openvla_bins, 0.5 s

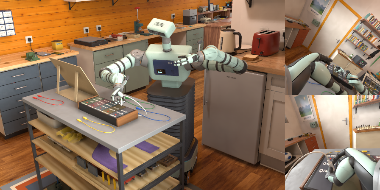R -119 53 1755, 53 75 -39, -78 24 -58, 2, tips 15 28 90, 16 47 92, 5 38 53. L 204 -203 1782, -90 6 43, 36 -46 81, 81, tips 13 10 103, 18 -89 104, 3 -89 105. Base. Camera 748, -4 -93 -35

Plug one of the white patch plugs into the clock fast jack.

124 125 131 128 128 128 2 128 122 132 127 134 132 128 128 128 128 128 128 128 128 128 255 128 128 128 128 128 128 128 128 128 128 128 128
